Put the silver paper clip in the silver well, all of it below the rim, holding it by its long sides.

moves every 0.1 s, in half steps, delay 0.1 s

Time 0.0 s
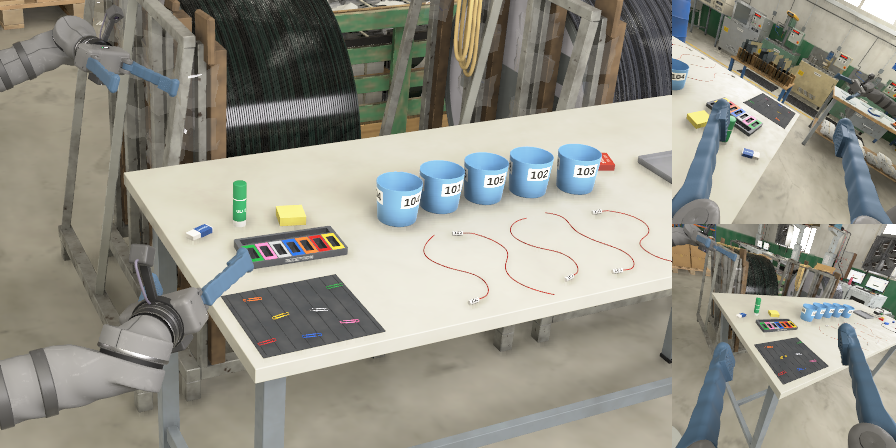C528 R469695581521511597590459485124e376692490 L428692742568507427431472433124e312710752

hold
Re503484492
Re507462481
Re510440474
R500500500e514430472
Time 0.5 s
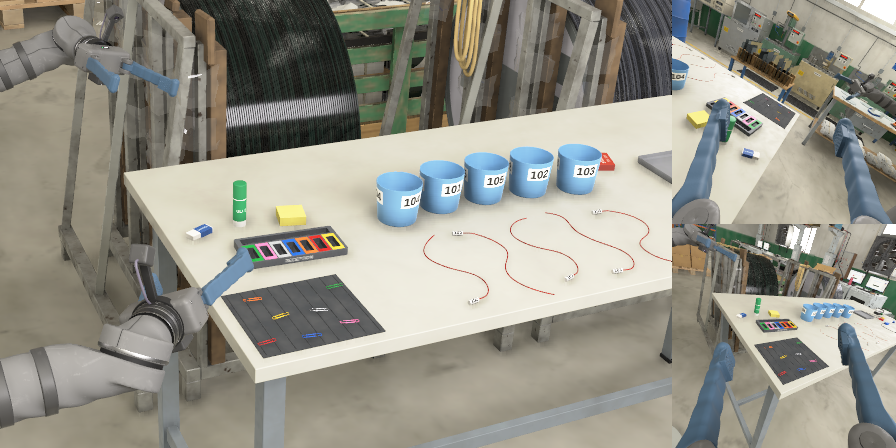C528 R469695581521511597590459485124e377690489 L428692742568507427431472433124e312710752

Re515428475
Re517430479
Re519432483
Re518438485
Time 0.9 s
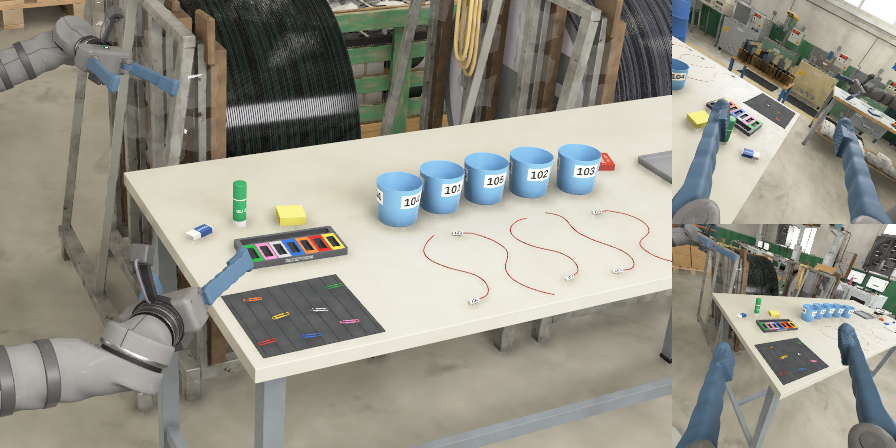C528 R469695581521511597590459485124e379679485 L428692742568507427431472433124e312710752

Re517444490
Re516450493
Re515456493
Re514462496
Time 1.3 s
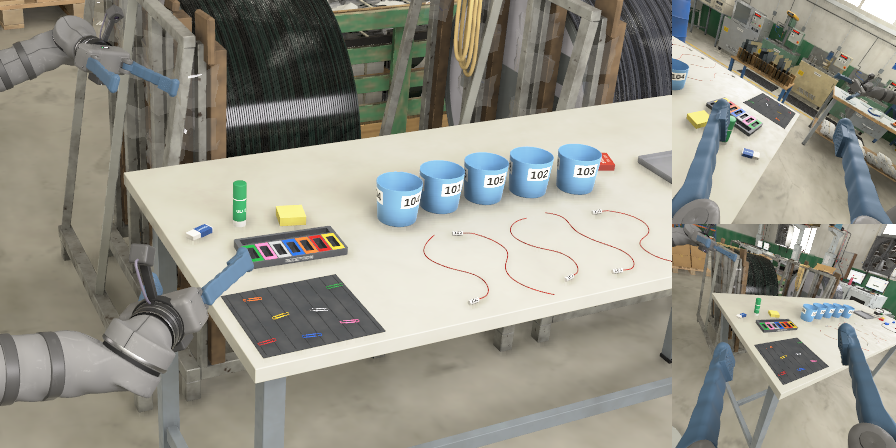C528 R469695581521511597590459485124e382669483 L428692742568507427431472433124e312710752

Re512468497
Re510472498
Re511474499
hold
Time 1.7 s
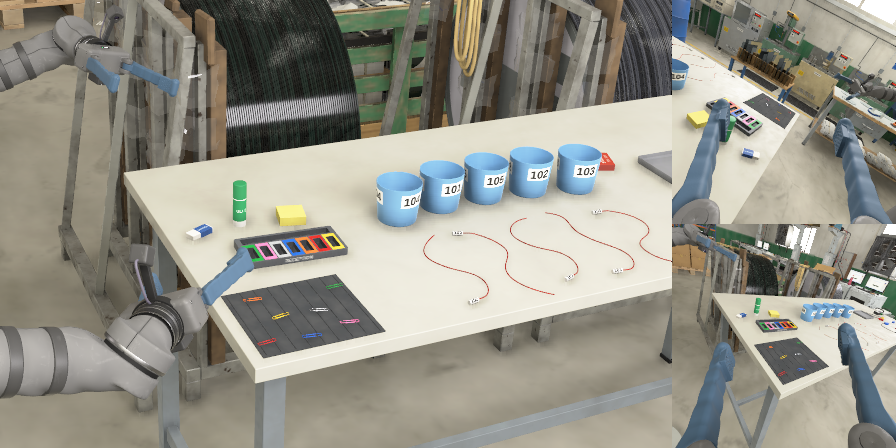C528 R469695581521511597590459485124e384663482 L428692742568507427431472433124e312710752

Re509480500
hold
Re507482501
hold
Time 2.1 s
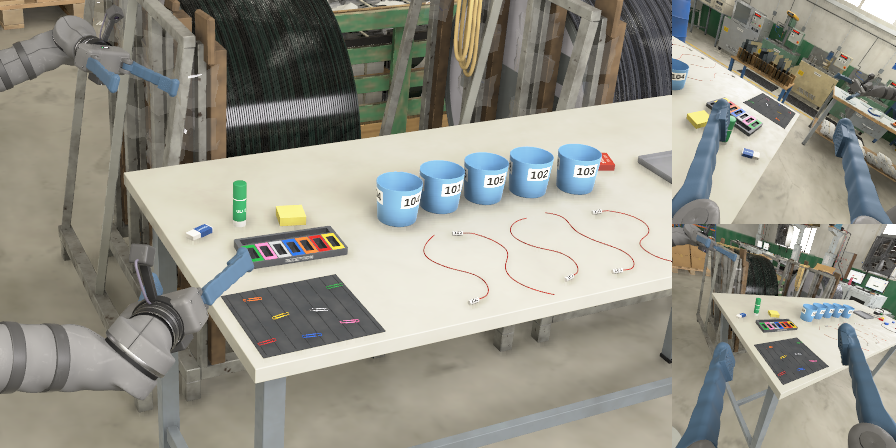C528 R469695581521511597590459485124e385660482 L428692742568507427431472433124e312710752

Re507482501
hold
hold
Re507486501
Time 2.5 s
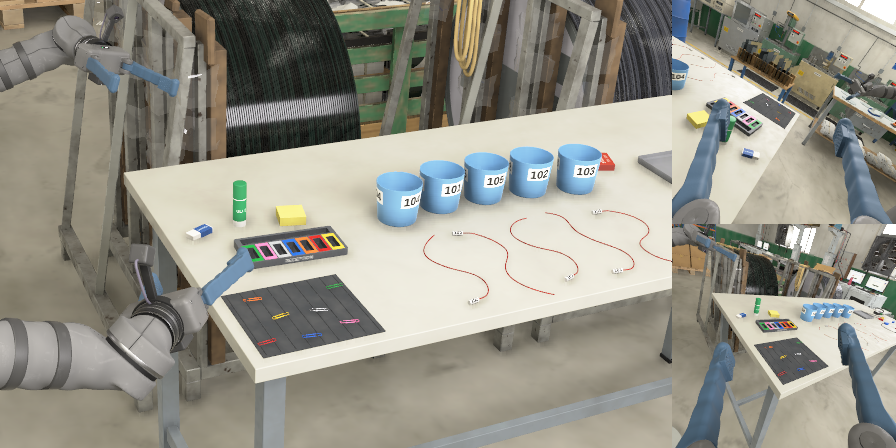C528 R469695581521511597590459485124e386658482 L428692742568507427431472433124e312710752

hold
R501500502500500500460
R497508523497504503460e508490503
R495516551493508508460
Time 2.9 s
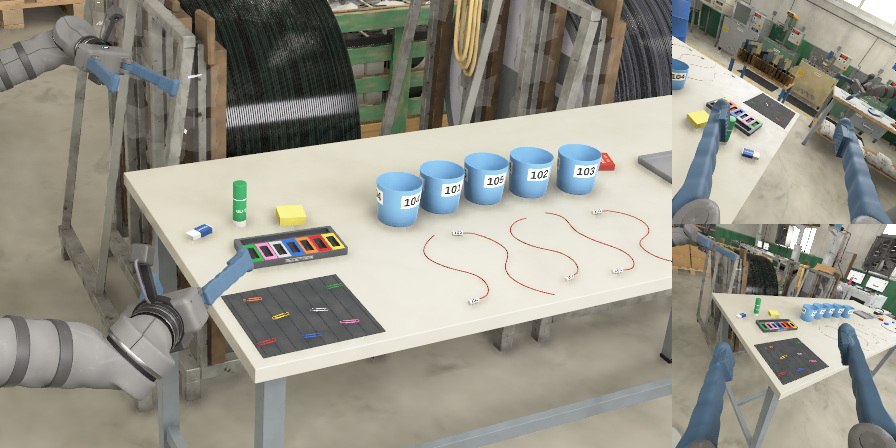C528 R469695581521511597590459485124e386656482 L428692742568507427431472433124e312710752

R489524586489512514500
R486532610486516517500
R484536624485518520500
R485538630482520519500
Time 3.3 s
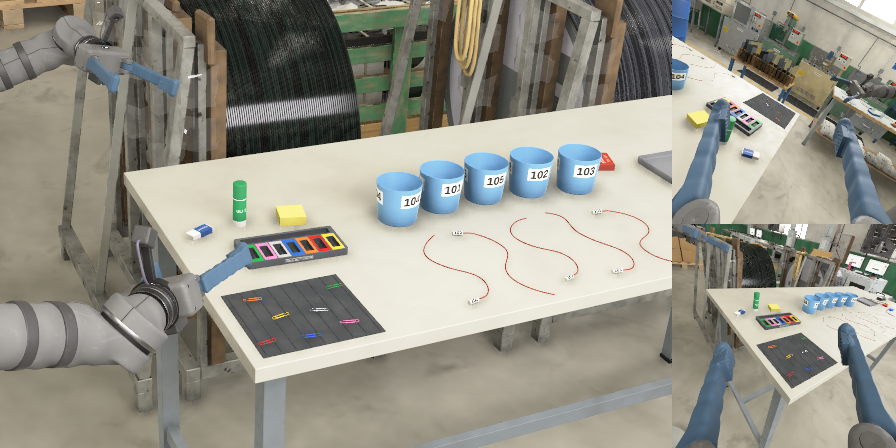C528 R467699594526518595592465482123e389656483 L428692742568507427431472433124e312710752

R485538632482522519460
R485536632482522519460
R485536632483522521468
R485536630483520521500e627476585
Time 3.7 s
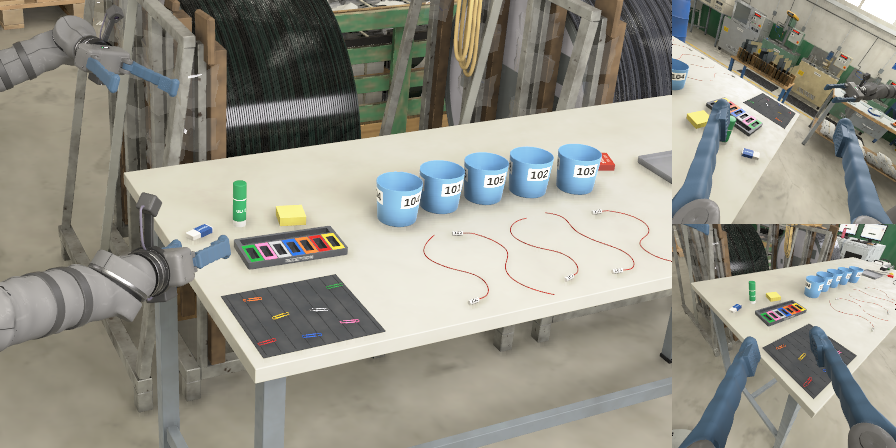C528 R465705616533530590593473474048e401658489 L428692742568507427431472433124e312710752

R482538629482520519500e631482603
R482542629481520520500e626492618
R480542630481520520500e625496634
R483540631481520520500
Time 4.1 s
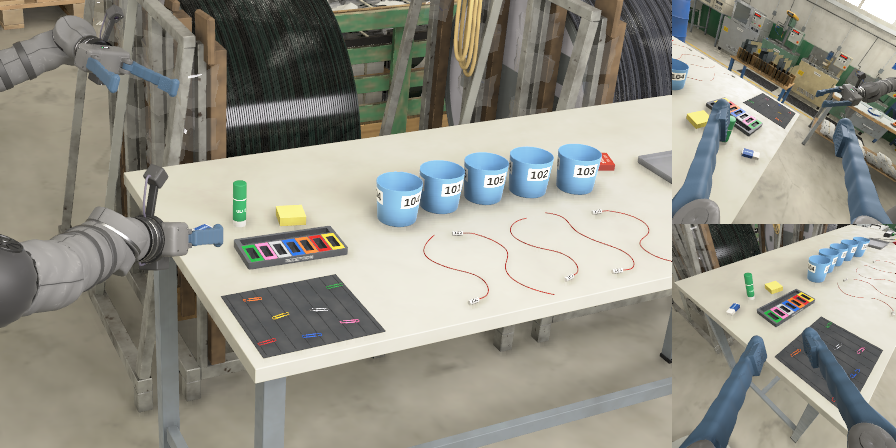C528 R463711637539541583592481466045e421656503 L428692742568507427431472433124e312710752

R483540631482520519500
R483538631482522519500
R483538631483522521500
R481538632483520521500
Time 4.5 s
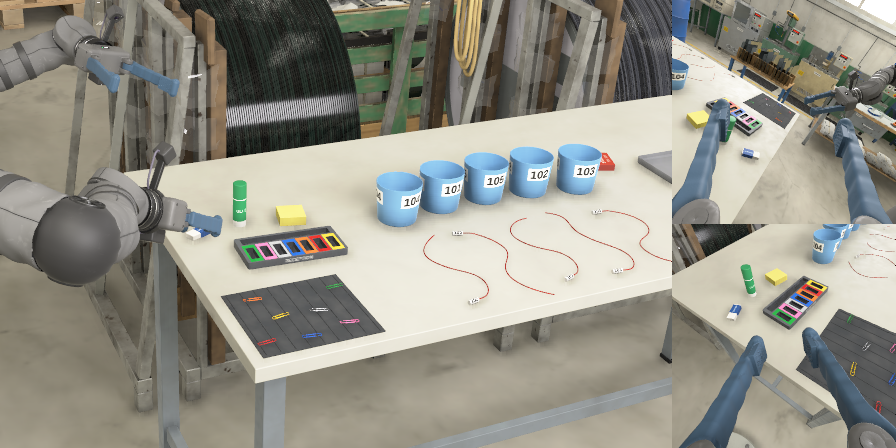C528 R461718658542553574590488457045e439656528 L428692742568507427431472433124e312710752

R481538632483520521500
R481538632482520519500
R481536632482520519500
R480536630482520519500
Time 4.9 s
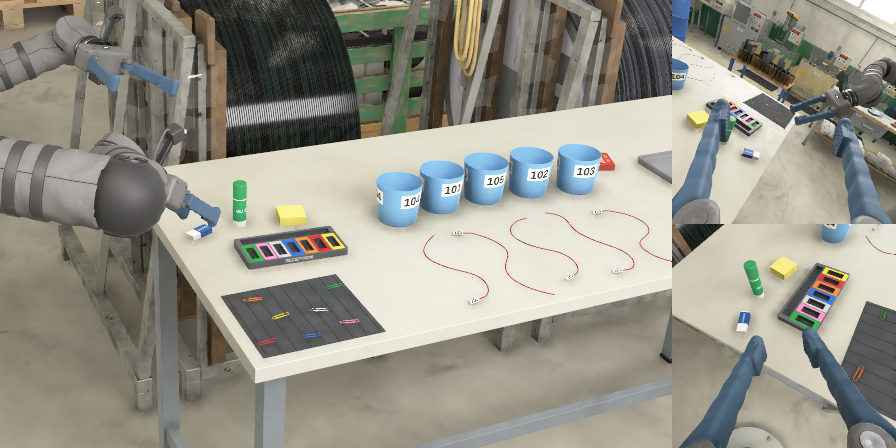C528 R458724679543564563586494449045e449656557 L428692742568507427431472433124e312710752

R480536630483520521500
R480536630483520521500
R480534621484518518500
R483528607487516515500
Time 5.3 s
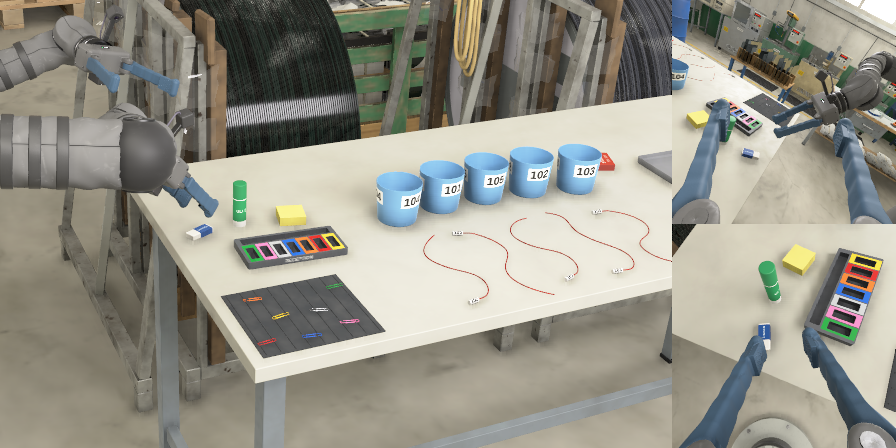C528 R456730700541575552580498440045e448655585 L428692742568507427431472433124e312710752

R488520574492512510500
R492510541
hold
hold
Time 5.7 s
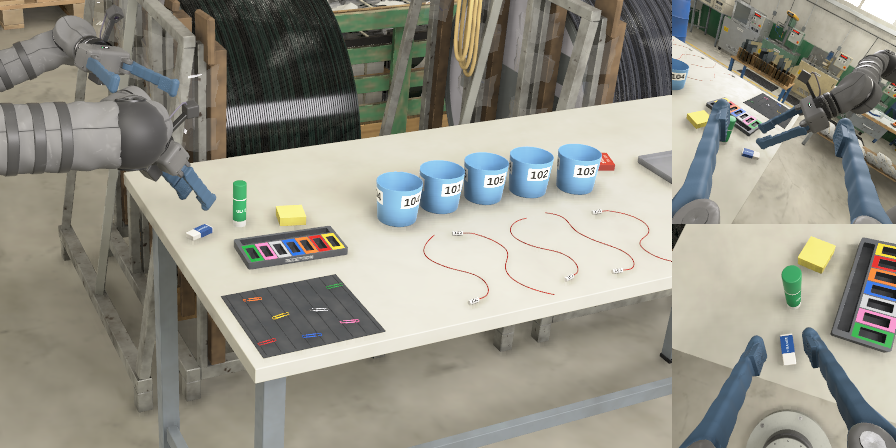C528 R454733712540580546576500435045e443656603 L428692742568507427431472433124e312710752

hold
R503516501500500500500
R503534501
R505556502
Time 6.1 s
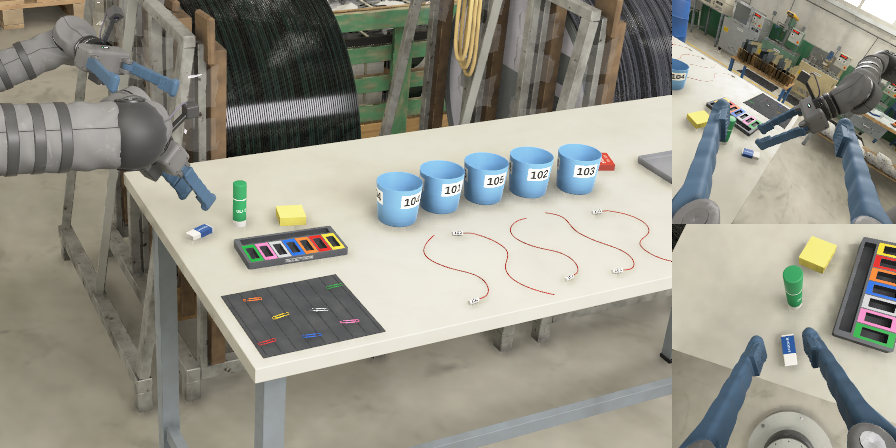C528 R454734712540580546576500435045e443656604 L428692742568507427431472433124e312710752

R503566503500502500500
R503564503
R501556502
R500546500
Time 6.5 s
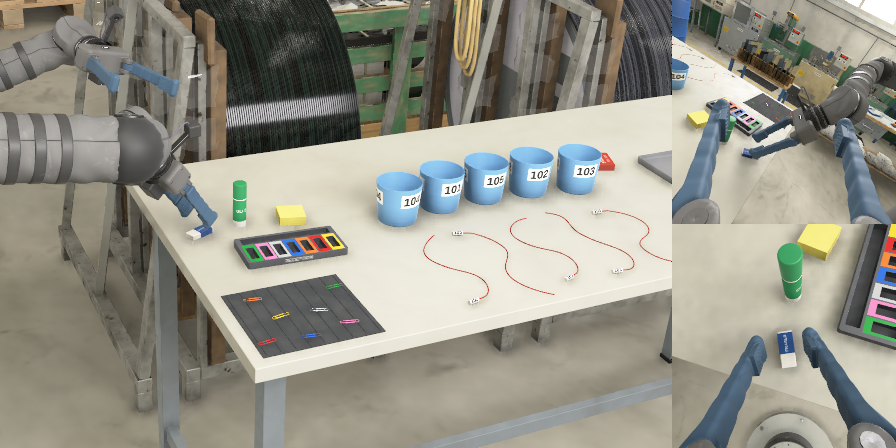C528 R455744712540580545575500434045e441662605 L428692742568507427431472433124e312710752

R500538500
R500524500
hold
hold
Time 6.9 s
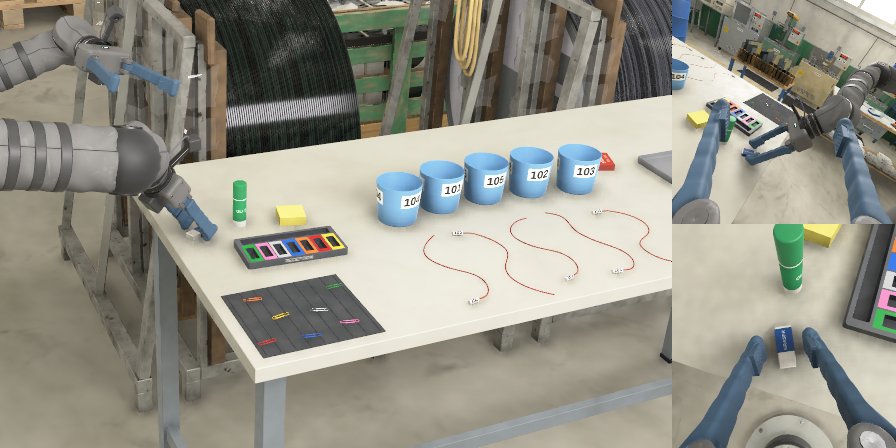C528 R455750712540580545575500434045e440667606 L428692742568507427431472433124e312710752

R500502500500500500464
hold
hold
R500500500
hold
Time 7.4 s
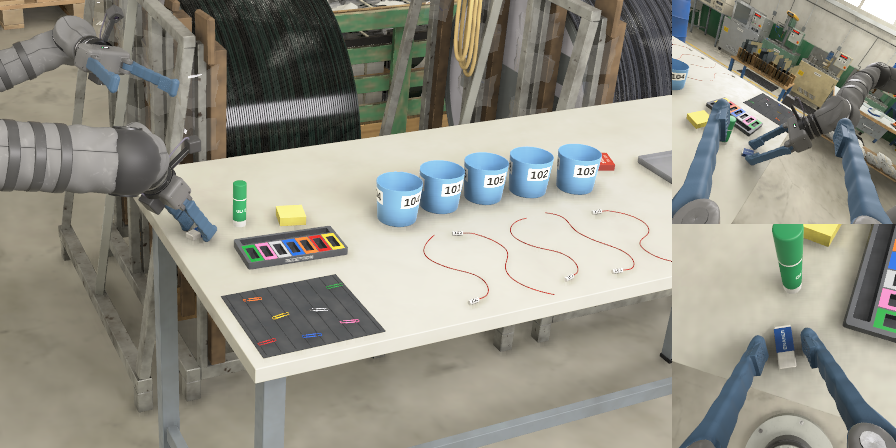C528 R455750712540580545575500434031e440667606 L428692742568507427431472433124e312710752

hold
hold
hold
R500478500
R503458497
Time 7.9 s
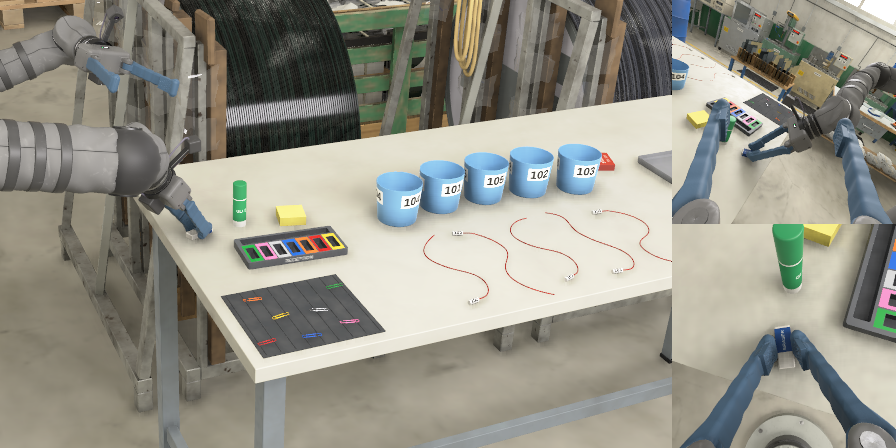C528 R455750712540580545575500434017e440667606 L428692742568507427431472433124e312710752

R518442476499506503500
R536442448497512503500
R557458419496518506500
R572478397494522507500
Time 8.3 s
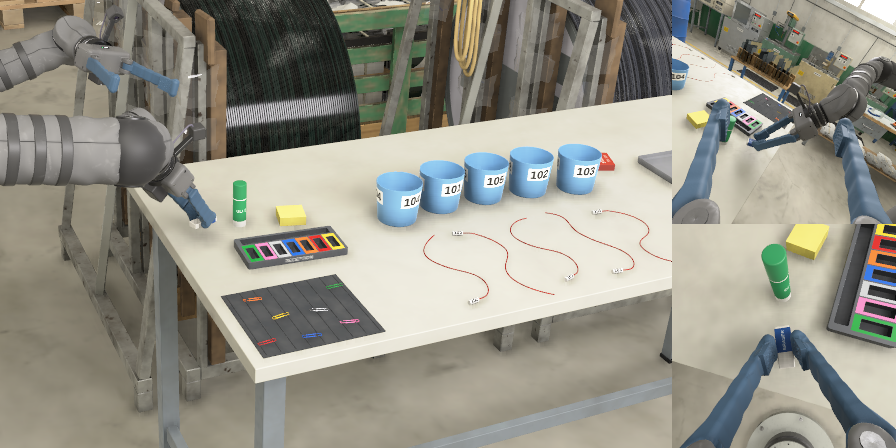C528 R458742708541580543573500431017e442662603 L428692742568507427431472433124e312710752

R582492386494526507500
R584498380493526508500
R585500378493526508500
R582502377493524508500
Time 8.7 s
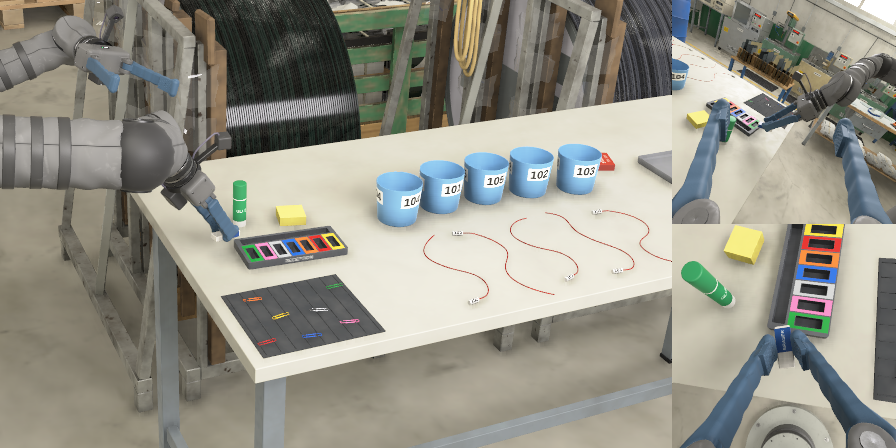C528 R470740690543583536563501422017e447657590 L428692742568507427431472433124e312710752

R581504375494522507500
R581504375496522506500
R580506376496520506500
R580508376495518504500
